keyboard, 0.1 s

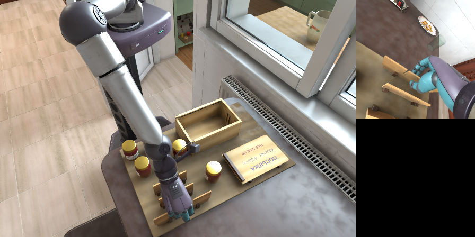R -13 757 270, 0 100 0, 44 0 -90, 18, tips 15 30 124, 23 63 125, 6 64 125, -10 40 66, -21 39 59. Base. Camera 817, -3 76 65, 100 4 0

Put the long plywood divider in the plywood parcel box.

> r1 x5 thumb 0 5 0 index 0 -3 0 middle 0 -5 0
